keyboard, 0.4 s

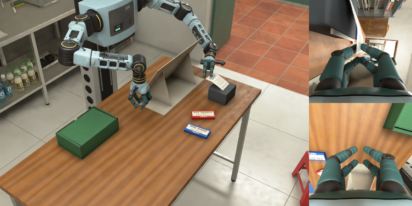R -72 1044 1350, 0 100 0, -91 0 40, 12, tips 19 -14 131, 19 14 131, -19 14 131, -19 -14 131. L 288 1095 1668, -18 21 -96, -3 -98 -20, 0, tips 19 6 130, 19 -5 131, -19 -6 130, -19 4 130. Base. Camera 1984, 0 61 79, 100 0 0

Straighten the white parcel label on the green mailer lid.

R> x1 L> r16 w1
